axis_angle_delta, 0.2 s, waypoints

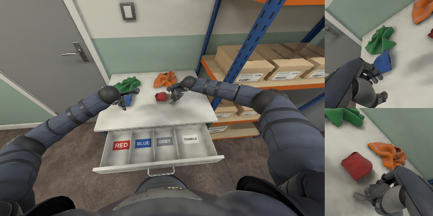R 650 -140 856, 1 0 -100, 97 25 1, 14, tips 16 31 125, 21 60 126, 4 59 126, -13 54 122, -27 55 109. L 543 181 913, 0 0 -100, -97 -26 0, 28, tips 15 -26 125, 21 -68 125, 4 -68 125, -13 -68 122, -27 -70 109. Base. Head -5 52. Camera 125 -6 1406, 61 -5 -79, -9 -100 0

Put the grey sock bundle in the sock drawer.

right position: -0.8 0.3 1.1; rotation: -0.45 0.05 -0.89 1.1; gripper: 0.9; thumb: 0.0 0.3 -0.1; index: 0.0 -0.2 0.0; middle: 0.0 -0.2 -0.1; ring: 0.0 -0.1 -0.1; little: 0.0 0.0 0.0
left position: 0.0 0.0 0.0; gripper: 2.7; thumb: 0.0 0.0 -0.1; middle: 0.0 0.0 0.0; ring: 0.0 0.0 0.0; little: 0.0 0.0 0.0
base: 0.0 0.0 0.0
head: 0.1 0.0
